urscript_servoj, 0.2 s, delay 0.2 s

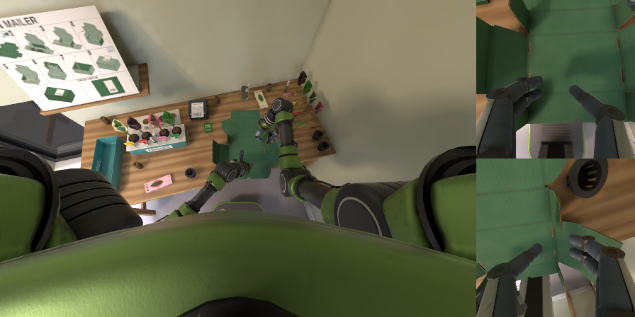R joints -2 16 82 33 -104 101, 521 -162 98, -17 -14 -97, 4 -99 14, 40, tips 0 -29 146, 12 28 146, -12 28 146. L joints -41 -18 109 20 -50 106, 384 -16 73, 50 2 -87, -9 -99 -7, 41, tips 0 30 146, 12 -28 146, -12 -28 147. Torso joints 710. Base. Head 0 69. Camera 88 0 910, 36 0 -93, 0 -100 0
servoj([-0.0425, 0.2712, 1.4227, 0.5800, -1.8083, 1.7600]) # right
rq_move(174) # right
set_thumb([0.000, -0.029, 0.146]) # right
set_index([0.012, 0.028, 0.146]) # right
set_middle([-0.012, 0.028, 0.146]) # right
servoj([-0.7132, -0.3212, 1.9055, 0.3454, -0.8687, 1.8577]) # left
rq_move(172) # left
set_thumb([0.000, 0.030, 0.146]) # left
set_index([0.012, -0.028, 0.146]) # left
set_middle([-0.012, -0.028, 0.147]) # left
set_torso([0.710])
set_base([0.000, 0.000, 0.0000])
set_head([-0.0014, 1.1998])

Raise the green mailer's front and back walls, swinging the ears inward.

servoj([0.0140, 0.5928, 0.9081, 0.6748, -1.8142, 1.7181]) # right
rq_move(173) # right
set_index([0.012, 0.028, 0.147]) # right
set_middle([-0.012, 0.028, 0.147]) # right
servoj([-0.7571, -0.5407, 2.1126, 0.2106, -0.7452, 2.0291]) # left
rq_move(173) # left
set_middle([-0.012, -0.028, 0.146]) # left
set_base([0.000, 0.000, 0.0001])
